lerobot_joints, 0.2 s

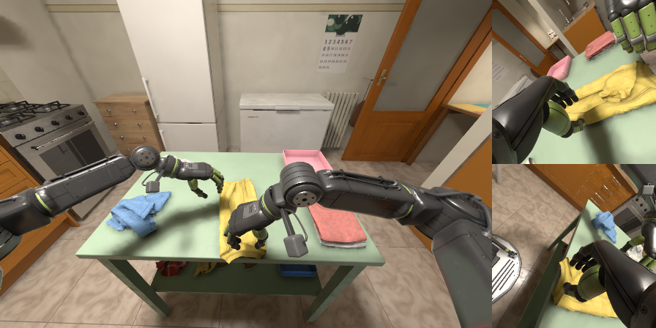R joints 82 33 -76 125 86 -68 4, 328 5 907, 1 -6 -100, 7 100 -6, 35, tips 15 22 124, 21 71 125, 4 72 125, -12 72 122, -28 74 109. L joints 79 54 -78 98 115 -48 -40, 504 129 909, 9 -27 -96, -30 91 -29, 35, tips 15 -22 124, 21 -72 125, 4 -72 125, -12 -71 122, -27 -74 110. Torso joints 327. Base. Camera 111 4 1311, 81 2 -58, 2 -100 0
{"right_j1.pos": 81.7, "right_j2.pos": 33.3, "right_j3.pos": -76.0, "right_j4.pos": 124.7, "right_j5.pos": 86.2, "right_j6.pos": -68.0, "right_j7.pos": 4.3, "right_grip.pos": 36, "right_thumb_x.pos": 15.1, "right_thumb_y.pos": 21.8, "right_thumb_z.pos": 124.1, "right_index_x.pos": 20.9, "right_index_y.pos": 71.5, "right_index_z.pos": 125.3, "right_middle_x.pos": 4.0, "right_middle_y.pos": 71.7, "right_middle_z.pos": 125.1, "right_ring_x.pos": -12.4, "right_ring_y.pos": 71.7, "right_ring_z.pos": 121.9, "right_little_x.pos": -27.9, "right_little_y.pos": 74.1, "right_little_z.pos": 109.1, "left_j1.pos": 79.2, "left_j2.pos": 54.2, "left_j3.pos": -78.3, "left_j4.pos": 97.9, "left_j5.pos": 115.5, "left_j6.pos": -48.1, "left_j7.pos": -40.2, "left_grip.pos": 36, "left_thumb_x.pos": 15.2, "left_thumb_y.pos": -21.9, "left_thumb_z.pos": 124.2, "left_index_x.pos": 21.0, "left_index_y.pos": -71.7, "left_index_z.pos": 125.1, "left_middle_x.pos": 4.3, "left_middle_y.pos": -71.9, "left_middle_z.pos": 125.2, "left_ring_x.pos": -12.2, "left_ring_y.pos": -71.4, "left_ring_z.pos": 121.5, "left_little_x.pos": -27.2, "left_little_y.pos": -73.5, "left_little_z.pos": 109.5, "t1.pos": 326.5, "forward.pos": 0.0, "left.pos": 0.0, "turn_left.pos": 0.0}

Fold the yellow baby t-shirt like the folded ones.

{"right_j1.pos": 80.8, "right_j2.pos": 38.2, "right_j3.pos": -75.5, "right_j4.pos": 127.6, "right_j5.pos": 82.9, "right_j6.pos": -67.2, "right_j7.pos": 10.1, "right_grip.pos": 36, "right_thumb_x.pos": 15.1, "right_thumb_y.pos": 21.9, "right_thumb_z.pos": 124.1, "right_index_x.pos": 20.9, "right_index_y.pos": 71.4, "right_index_z.pos": 125.4, "right_middle_x.pos": 4.3, "right_middle_y.pos": 71.0, "right_middle_z.pos": 125.1, "right_ring_x.pos": -12.3, "right_ring_y.pos": 71.8, "right_ring_z.pos": 121.9, "right_little_x.pos": -27.9, "right_little_y.pos": 74.1, "right_little_z.pos": 109.1, "left_j1.pos": 82.5, "left_j2.pos": 57.6, "left_j3.pos": -82.5, "left_j4.pos": 107.4, "left_j5.pos": 105.2, "left_j6.pos": -44.1, "left_j7.pos": -23.6, "left_grip.pos": 36, "left_thumb_x.pos": 14.9, "left_thumb_y.pos": -22.1, "left_thumb_z.pos": 124.4, "left_index_x.pos": 21.0, "left_index_y.pos": -72.5, "left_index_z.pos": 125.2, "left_middle_x.pos": 4.1, "left_middle_y.pos": -72.3, "left_middle_z.pos": 125.7, "left_ring_x.pos": -12.2, "left_ring_y.pos": -71.5, "left_ring_z.pos": 121.5, "left_little_x.pos": -27.1, "left_little_y.pos": -73.7, "left_little_z.pos": 109.5, "t1.pos": 326.5, "forward.pos": 0.1, "left.pos": 0.0, "turn_left.pos": 0.0}
